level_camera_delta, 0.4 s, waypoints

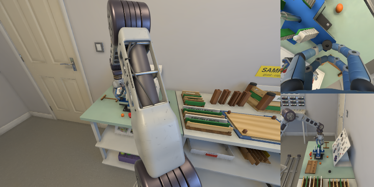R -155 420 658, 0 100 1, -84 0 -54, 19, tips 17 -18 146, 18 18 146, -18 6 142, -18 -5 142. Base. Head -52 31. Camera 511, 0 51 86, 100 0 0

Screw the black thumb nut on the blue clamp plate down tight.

R502500498499512500486t502520491i499474489m500487493r500514493 B500500500 E502501
